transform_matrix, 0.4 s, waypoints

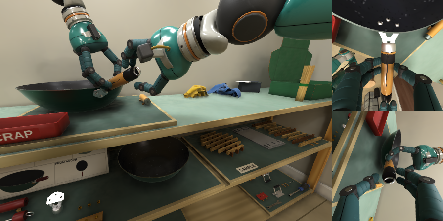R 433 260 931, 18 93 -33, -8 35 93, 36, tips 0 -27 145, 12 26 146, -12 27 147. L 444 356 909, 19 -34 -92, 97 -10 24, 21, tips 0 19 145, 12 -19 146, -12 -19 146. Base. Camera 177 43 943, 85 44 -30, 46 -89 0
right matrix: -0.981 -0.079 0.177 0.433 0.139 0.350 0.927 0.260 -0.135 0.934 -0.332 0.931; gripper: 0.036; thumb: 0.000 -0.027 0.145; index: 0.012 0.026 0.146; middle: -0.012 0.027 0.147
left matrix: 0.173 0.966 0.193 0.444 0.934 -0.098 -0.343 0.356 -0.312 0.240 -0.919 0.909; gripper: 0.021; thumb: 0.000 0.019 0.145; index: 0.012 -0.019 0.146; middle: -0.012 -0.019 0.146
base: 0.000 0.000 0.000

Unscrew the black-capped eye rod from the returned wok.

right matrix: -0.685 0.709 0.168 0.432 0.355 0.123 0.927 0.262 0.637 0.694 -0.336 0.931; gripper: 0.029; thumb: 0.000 -0.023 0.145; index: 0.012 0.022 0.146; middle: -0.012 0.022 0.147
left matrix: 0.174 0.966 0.191 0.445 0.935 -0.100 -0.341 0.357 -0.311 0.238 -0.920 0.910; gripper: 0.006; thumb: 0.000 -0.016 0.126; index: 0.012 0.012 0.130; middle: -0.012 0.011 0.130
